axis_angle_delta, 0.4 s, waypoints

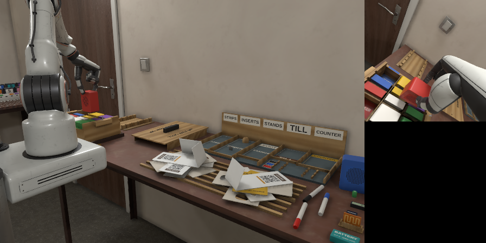R 514 509 263, 1 0 -100, 100 2 1, 29, tips 22 32 177, 21 100 178, 9 64 89, -14 61 79, -31 59 72. Base. Camera -315 -858 470, 74 63 -25, 65 -76 -2

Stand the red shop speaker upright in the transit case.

position: -5.2 7.9 0.1; rotation: 0.25 0.44 -0.86 1.1; gripper: 1.4; thumb: 0.1 1.4 -0.3; index: 0.2 -1.3 -0.3; middle: 0.0 0.0 0.0; ring: 0.0 0.0 0.0; little: 0.1 0.0 0.0
base: 0.0 0.0 0.0
